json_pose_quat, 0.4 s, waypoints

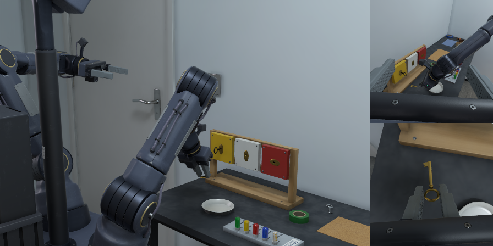R 536 15 88, 53 8 -85, 27 -96 8, 23. L 360 262 432, 48 -87 -13, -87 -49 1, 110. Camera -570 -1083 654, 66 71 -24, 73 -68 0
{"right": {"position": [0.536, 0.015, 0.088], "rotation": [0.000, -0.950, -0.142, -0.278], "gripper": 0.023}, "left": {"position": [0.360, 0.262, 0.432], "rotation": [0.336, 0.650, -0.379, 0.567], "gripper": 0.110}}

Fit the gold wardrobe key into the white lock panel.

{"right": {"position": [0.552, -0.027, 0.107], "rotation": [-0.211, -0.883, -0.238, -0.345], "gripper": 0.000}, "left": {"rotation": [0.335, 0.649, -0.380, 0.567]}}
